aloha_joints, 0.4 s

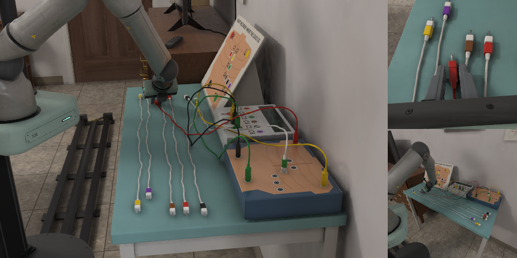R joints -12 49 32 112 39 39 48, 300 402 20, -52 52 -68, 71 70 0, 19. Torso joints 444. Base. Camera 1130 -918 567, -42 82 -39, 89 45 -3
[-0.202, 0.853, 0.559, 1.960, 0.673, 0.677, 0.830, 0.17, 0.444, 0.000, 0.000, 0.000]

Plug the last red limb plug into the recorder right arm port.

[-0.203, 0.853, 0.558, 1.959, 0.673, 0.677, 0.830, 0.00, 0.444, 0.000, 0.000, 0.000]
